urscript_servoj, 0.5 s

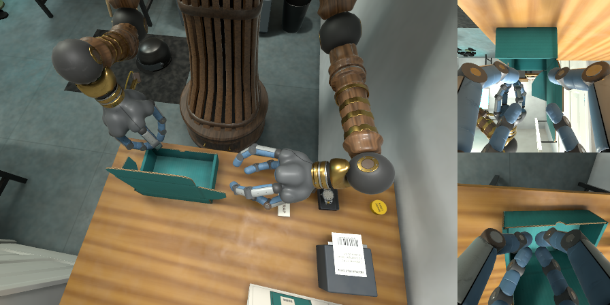R joints 0 19 -15 107 17 -115 -27, 635 -55 934, 9 22 -97, 62 75 23, 14, tips 0 -16 179, 16 0 179, 0 17 179, -17 0 179. L joints 48 35 -46 75 85 -96 -127, 711 223 954, 2 -86 -50, 70 37 -61, 65, tips 0 42 179, 42 0 178, 0 -42 179, -42 0 179. Torso joints 442. Base. Camera 881 234 1531, -38 -10 -92, -17 98 -4
servoj([-0.0050, 0.3233, -0.2689, 1.8717, 0.3052, -2.0114, -0.4633]) # right
rq_move(237) # right
set_thumb([0.000, -0.016, 0.179]) # right
set_index([0.016, 0.000, 0.179]) # right
set_middle([0.000, 0.017, 0.179]) # right
set_ring([-0.017, 0.000, 0.179]) # right
servoj([0.8336, 0.6026, -0.8000, 1.3099, 1.4785, -1.6761, -2.2240]) # left
rq_move(171) # left
set_thumb([0.000, 0.042, 0.179]) # left
set_index([0.042, 0.000, 0.178]) # left
set_middle([0.000, -0.042, 0.179]) # left
set_ring([-0.042, 0.000, 0.179]) # left
set_torso([0.442])
set_base([0.000, 0.000, 0.0000])

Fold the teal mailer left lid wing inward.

servoj([-0.0373, 0.3903, -0.4502, 1.7519, 0.1083, -1.8313, -0.3068]) # right
servoj([0.7435, 0.6990, -0.7519, 1.1012, 1.5466, -1.6430, -2.3233]) # left
rq_move(170) # left
set_thumb([0.000, 0.043, 0.179]) # left
set_base([0.000, 0.000, -0.0002])
